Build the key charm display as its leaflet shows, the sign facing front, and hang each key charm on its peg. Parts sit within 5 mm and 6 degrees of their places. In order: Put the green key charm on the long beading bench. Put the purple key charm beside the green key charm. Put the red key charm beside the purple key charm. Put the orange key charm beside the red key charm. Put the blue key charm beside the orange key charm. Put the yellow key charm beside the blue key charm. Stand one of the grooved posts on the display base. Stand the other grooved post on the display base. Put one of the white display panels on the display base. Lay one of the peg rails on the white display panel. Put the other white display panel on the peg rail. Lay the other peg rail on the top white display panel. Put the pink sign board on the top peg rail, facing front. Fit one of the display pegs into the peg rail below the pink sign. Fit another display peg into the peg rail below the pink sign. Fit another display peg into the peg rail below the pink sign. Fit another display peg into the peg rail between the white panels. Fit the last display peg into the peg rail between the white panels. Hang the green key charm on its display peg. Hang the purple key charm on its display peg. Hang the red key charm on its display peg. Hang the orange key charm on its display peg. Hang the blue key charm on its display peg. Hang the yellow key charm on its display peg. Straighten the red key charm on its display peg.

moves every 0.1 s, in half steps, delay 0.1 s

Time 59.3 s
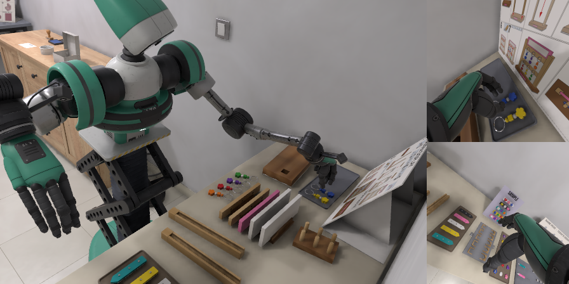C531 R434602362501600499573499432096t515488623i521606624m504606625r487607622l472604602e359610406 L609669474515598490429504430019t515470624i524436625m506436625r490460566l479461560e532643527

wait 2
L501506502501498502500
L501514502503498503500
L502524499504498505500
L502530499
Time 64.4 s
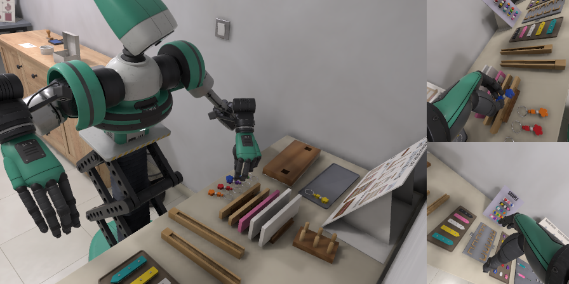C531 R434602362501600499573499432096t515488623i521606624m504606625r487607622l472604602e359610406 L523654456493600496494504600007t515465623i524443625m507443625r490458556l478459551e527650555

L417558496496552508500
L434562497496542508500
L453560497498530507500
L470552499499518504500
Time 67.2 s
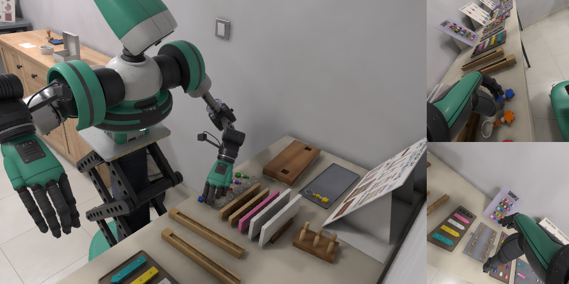C531 R434602362501600499573499432096t515488623i521606624m504606625r487607622l472604602e359610406 L507676456488599494530509595009t515466624i524442625m507442625r490458556l478459551e519654561

Lt500502500i500497500m500497500
Lt500502500i500497500m500497500
Lt500502500i500497500m500497500
Li500497500m500497500r500502503l500501501
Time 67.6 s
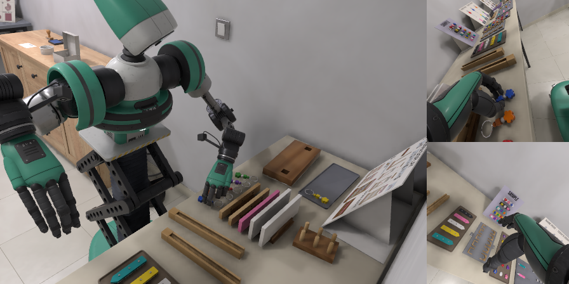C531 R434602362501600499573499432096t515488623i521606624m504606625r487607622l472604602e359610406 L507676456488599494530509595015t515468624i524439625m507439625r490458556l478459551e519654561

Lt500502500r500502506l500502505
Lm500498500l500501504
L500498500r500500503l501501506
L500494500r500500502
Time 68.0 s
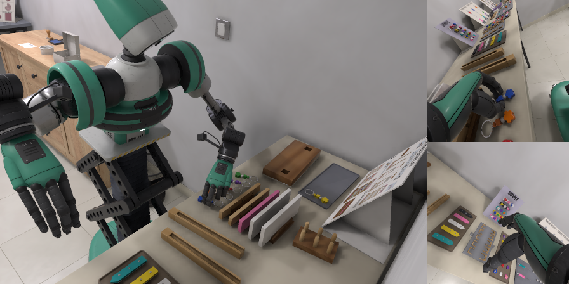C531 R434602362501600499573499432096t515488623i521606624m504606625r487607622l472604602e359610406 L507676456488599494530509595018t515470624i524437625m507436625r490460562l478460556e519654561

L503484501r500500502l501501504
L505474503500498500500r500500502l500500502
L515462508500492500500r500500502
L529450518500484500500t500500501r500500502
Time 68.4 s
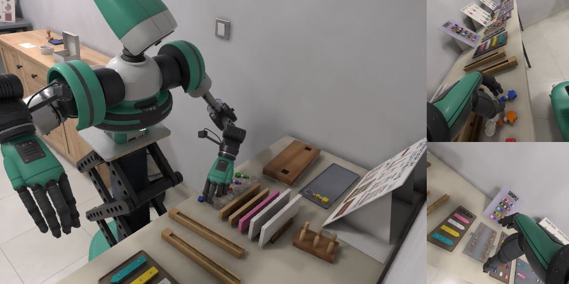C531 R434602362501600499573499432096t515488623i521606624m504606625r487607622l472604602e359610406 L508671456488599494528510595019t515470624i524436625m507436625r490460564l478461559e521653561

L551444527500472500500
L573448535499462503500l501500500
L595458538499452503500e500482542
L612470538499444503500
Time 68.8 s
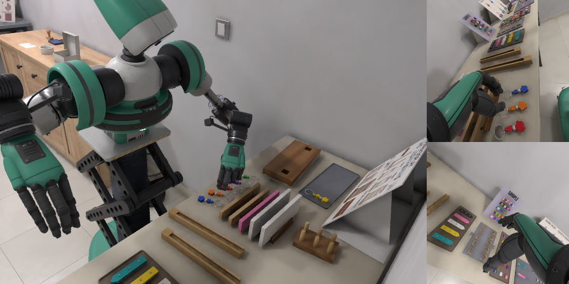C531 R434602362501600499573499432096t515488623i521606624m504606625r487607622l472604602e359610406 L522661463489599490504510599019t515470625i524436625m507436625r490460566l479461559e522649569

L623482534501440502500
L628496531501440502500
L631502526500440500500
L628506524498438501500
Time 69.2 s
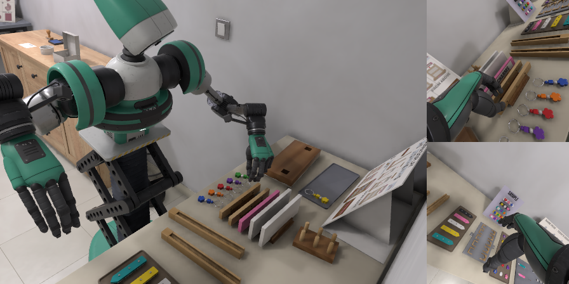C531 R434602362501600499573499432096t515488623i521606624m504606625r487607622l472604602e359610406 L547659469491599486463510592019t515470625i524436625m507436625r490460566l479461559e522647574

L621504520498438501500
L604506515501436502500
L587504507501436502500
L568504500500436500500
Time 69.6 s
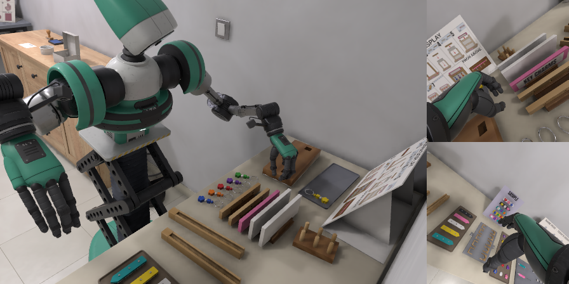C531 R434602362501600499573499432096t515488623i521606624m504606625r487607622l472604602e359610406 L569660472496598482427509568019t515470625i524436625m507436625r490460566l479461559e522648569

L556504496500438500500
L546504493500438500500
L543504490498436501500
L540504488498436501500
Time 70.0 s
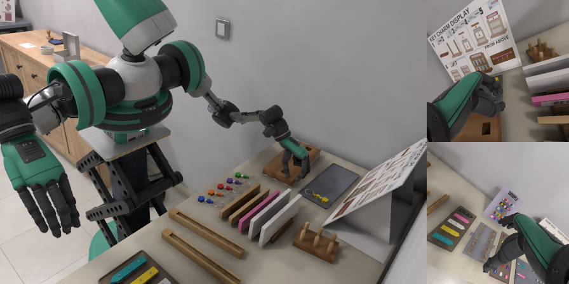C531 R434602362501600499573499432096t515488623i521606624m504606625r487607622l472604602e359610406 L580661471502598481405508530019t515470625i524436625m507436625r490460566l479461559e523652559

L540502488501436502500
L540502488501438502500
L540502488500438500500
L540504488500438500500
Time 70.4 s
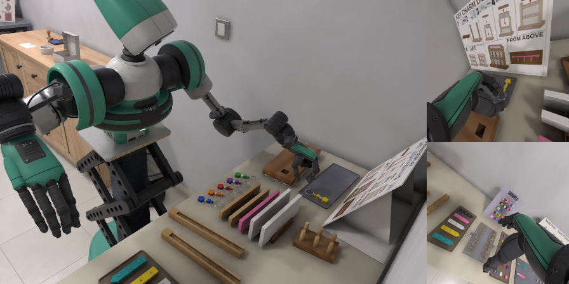C531 R434602362501600499573499432096t515488623i521606624m504606625r487607622l472604602e359610406 L589661469508598482401506487019t515470625i524436625m507436625r490460566l479461559e524653544

L540502488501438502500
L540502488501438502500
L536508488501442502500
L532516489500450500500
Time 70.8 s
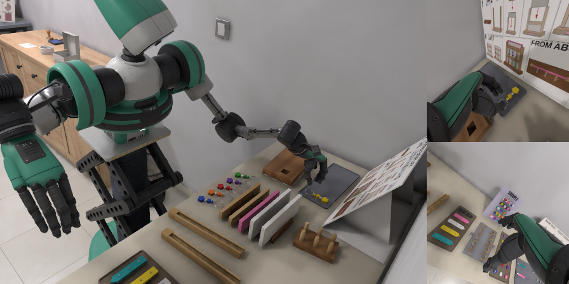C531 R434602362501600499573499432096t515488623i521606624m504606625r487607622l472604602e359610406 L597662467513598487415504447019t515470625i524436625m507436625r490460566l479461559e527648528

L525522494500460500500
L518524496500472500500
L510524499500484500500
L504520499
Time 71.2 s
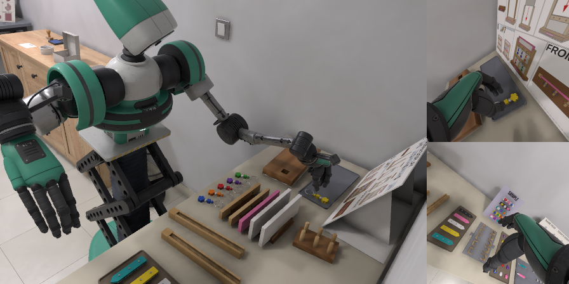C531 R434602362501600499573499432096t515488623i521606624m504606625r487607622l472604602e359610406 L601667466514598490428503430019t515470625i524436625m507436625r490460566l479461559e527645520

L502514499
hold
hold
hold
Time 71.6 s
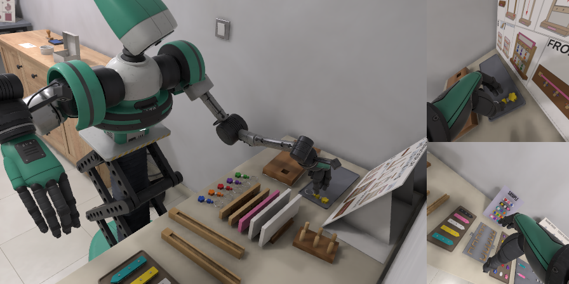C531 R434602362501600499573499432096t515488623i521606624m504606625r487607622l472604602e359610406 L601669466515598490429503430019t515470625i524436625m507436625r490460566l479461559e526645520

L500506500503500501500
L501516502503500503500
L500528500503500503500
L500534500503500503500
L500528500
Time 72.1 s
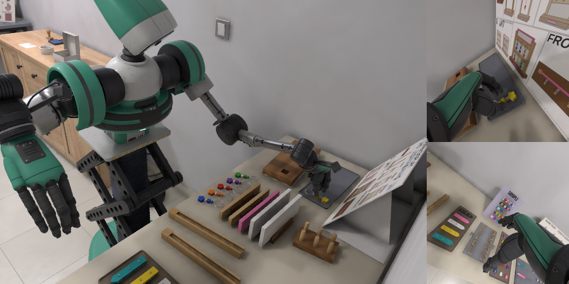C531 R434602362501600499573499432096t515488623i521606624m504606625r487607622l472604602e359610406 L601673466513599492429504430019t515470625i524436625m507436625r490460566l479461559e526646519

L500516500
L500506500
hold
Lt501501500
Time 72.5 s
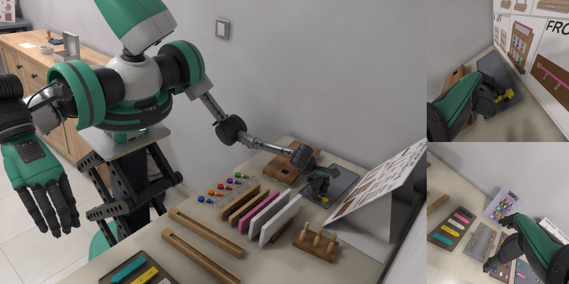C531 R433602362501600499573499432096t515488623i521606624m504606625r487607622l472604602e359610406 L601676466513599492429504430018t515470625i524436625m507436625r490460566l479461559e526646519

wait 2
Lt501495500i500504500m500505500
Lt500495500
Li500505500m500505500
Lt500494500i500505500m500504500
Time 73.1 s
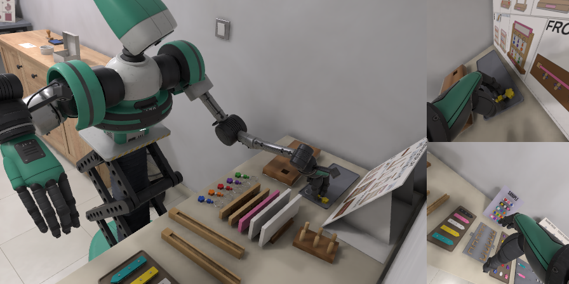C531 R433602362501600499573499432096t515488623i521606624m504606625r487607622l472604602e359610406 L601676466512599492429503430013t515468625i524440625m507440625r490460566l479461559e526646519

Lt501494498i499502499m499502499
Lt502488496i499504498m499504498r500500498l500500498
Lt502483494i498506498m499506497r500500497
Ll501500497
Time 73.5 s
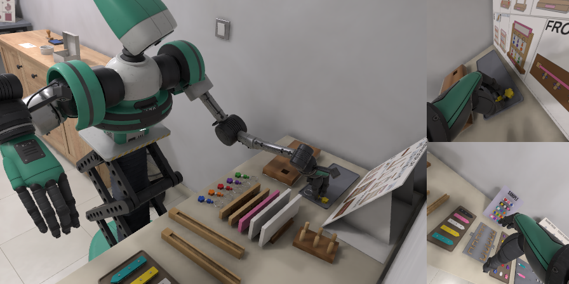C531 R433602362501600499573499432096t515488623i521606624m504606625r487607622l472604602e359610406 L601676466512599492429503430008t515465624i524442625m506442625r490460565l479461558e526646519

Lt501486496i499507498m500506498r500500497
Lr500500497l501499498
Ll500500498
Lr500500497l500500498
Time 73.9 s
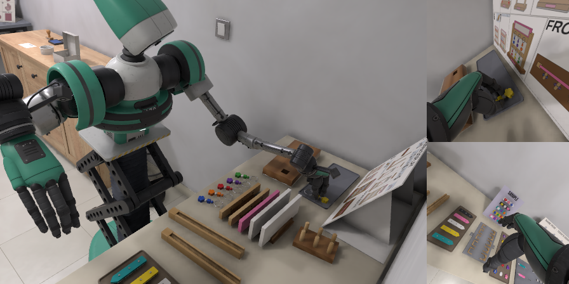C531 R433602362501600499573499432096t515488623i521606624m504606625r487607622l472604602e359610406 L601676466513599492429504430006t515464624i524443625m506443625r490460561l479460556e526646519

hold
L501498502r500499497l500499498
L500492500500502500500
L498484501500504500500
L489472498500510500500t501487496r500499499l500499498
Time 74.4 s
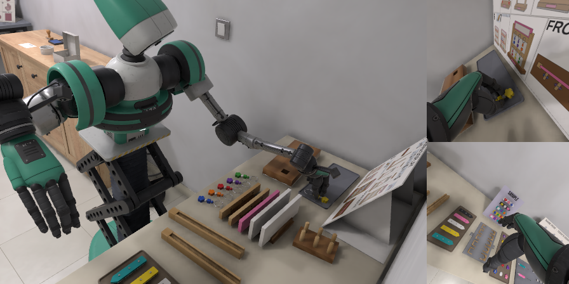C531 R434602362501600499573499432096t515488623i521606624m504606625r487607622l472604602e359610406 L602675466512599492428504430006t515464624i524443625m506443625r490459558l478460553e526646519

L478462497500518500500
L466452493500530500500e503512533
L455448492502542499500r500499499
L446444489502554499500
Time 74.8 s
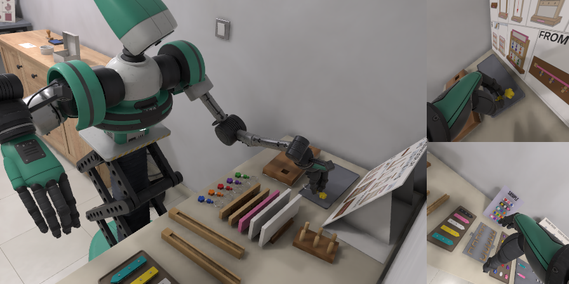C531 R434602362501600500573499432096t515488623i521606624m504606625r487607622l472604602e359610406 L596667465512599490418504443006t514464624i524443625m506443625r490458557l478459551e526648525

L437442488502560499500
L432442487502562499500
L430446488503562501500
L425456491501562502500
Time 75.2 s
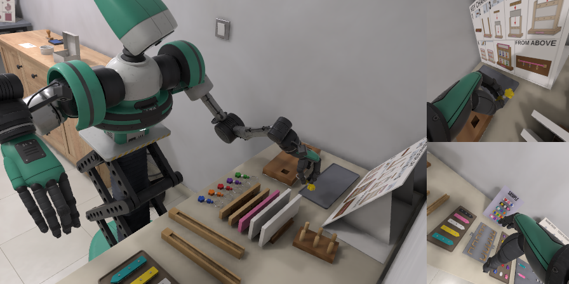C531 R434602362501600499573499432096t515488623i521606624m504606625r487607622l472604602e359610406 L583656463509599488402506480006t514464624i524443625m506443625r490458556l478459551e525651534

L417470496501562502500e496510550
L407486500500564500500
L401500500502564499500
L398512498503564501500
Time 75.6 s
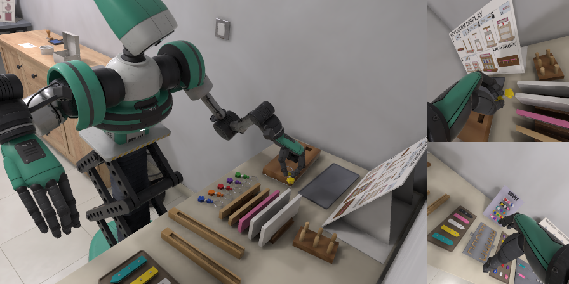C531 R434602362501600500573499432096t515488623i521606624m504606625r487607622l472604602e359610406 L566650462504599486403507524006t514464624i524443625m506443625r490458556l478459551e523654545

L399518494503564501500
L404520486501564502500
L409518480501562502500t500487496m500507497r499499500
L411518475501562502500
